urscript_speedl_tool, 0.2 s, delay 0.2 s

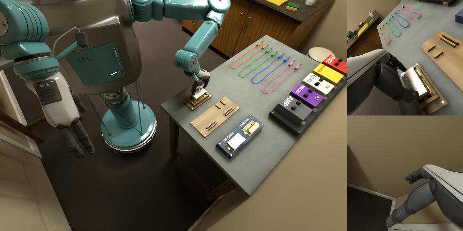R -204 351 180, 0 100 0, 36 0 -93, 96, tips 15 -12 123, 21 106 124, 4 106 125. L 127 628 535, -4 99 -12, -75 -11 -66, 39, tips 15 -9 125, 15 -82 125, 6 -44 70. Base. Camera 700, 0 85 53, 100 -1 0

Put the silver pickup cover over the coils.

speedl(in_tool([0.000, 0.000, 0.000, 0.00, 0.00, 0.00]), a=5) # right
rq_move(0) # right
set_thumb([0.000, 0.000, 0.000]) # right
set_index([0.000, 0.000, 0.000]) # right
set_middle([0.000, 0.000, 0.000]) # right
speedl(in_tool([0.009, 0.002, 0.008, 0.00, 0.00, 0.00]), a=5) # left
rq_move(192) # left
set_thumb([0.000, 0.000, 0.000]) # left
set_index([0.000, 0.000, 0.000]) # left
set_middle([0.000, 0.000, 0.000]) # left
set_base([0.000, 0.000, 0.00])
